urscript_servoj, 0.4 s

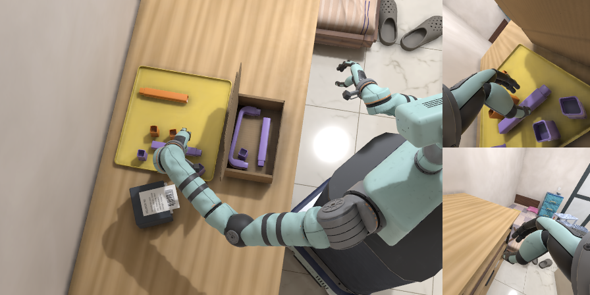R joints 8 20 -39 136 8 -119 136, 391 -150 931, 51 24 -83, 61 -78 15, 33, tips 13 16 104, 18 62 105, 4 62 105. L joints 34 41 -8 65 96 -84 -31, 550 356 848, 0 0 -100, -64 77 0, 43, tips 13 -11 105, 18 -67 105, 4 -67 105. Torso joints 292. Base. Camera 39 591 2567, 24 -18 -95, -64 -76 -2
servoj([0.1310, 0.3458, -0.6809, 2.3680, 0.1472, -2.0849, 2.3688]) # right
rq_move(151) # right
set_thumb([0.013, 0.016, 0.104]) # right
set_index([0.018, 0.062, 0.105]) # right
set_middle([0.004, 0.062, 0.105]) # right
servoj([0.5929, 0.7129, -0.1387, 1.1266, 1.6719, -1.4727, -0.5376]) # left
rq_move(118) # left
set_thumb([0.013, -0.011, 0.105]) # left
set_index([0.018, -0.067, 0.105]) # left
set_middle([0.004, -0.067, 0.105]) # left
set_torso([0.292])
set_base([0.000, 0.000, 0.0000])

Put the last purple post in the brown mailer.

rq_move(150) # right
servoj([0.5964, 0.6645, -0.1404, 1.0257, 1.6395, -1.4131, -0.6487]) # left
set_thumb([0.013, -0.012, 0.105]) # left
set_index([0.018, -0.067, 0.106]) # left
set_middle([0.004, -0.068, 0.105]) # left
set_base([0.000, 0.000, -0.0003])
